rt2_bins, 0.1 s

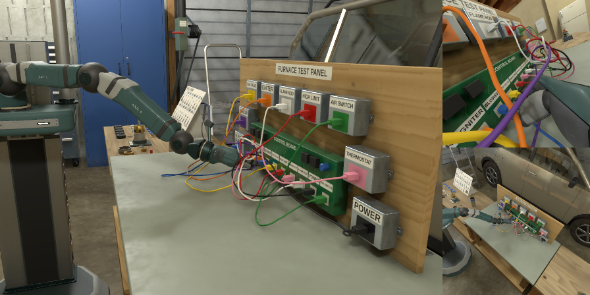R 529 731 60, -6 93 -37, 100 8 3, 0, tips 16 40 122, 16 55 123, 6 44 72. Base. Camera 1576 272 395, -92 31 -24, 32 95 0

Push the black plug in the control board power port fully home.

0 128 129 128 128 128 128 255 128 124 130 127 131 129 128 128 127 128 128 128
